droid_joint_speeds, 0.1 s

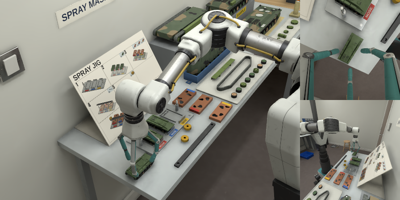R joints 104 -6 -101 99 96 -77 -84, 444 228 851, 0 0 -100, -99 -13 0, 77, tips 0 -45 199, 39 22 199, -38 22 199. Torso joints 282. Base. Camera -201 721 1745, 60 -52 -61, -69 -72 -5

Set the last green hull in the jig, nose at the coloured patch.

[-0.09, -0.01, -0.09, -0.02, -0.10, 0.06, 0.01, 0.56, 0.000, 0.000, 0.000, 0.000, 0.000, 0.000, 0.000, 0.000, 0.000, 0.000, 0.000, 0.000, 0.00]
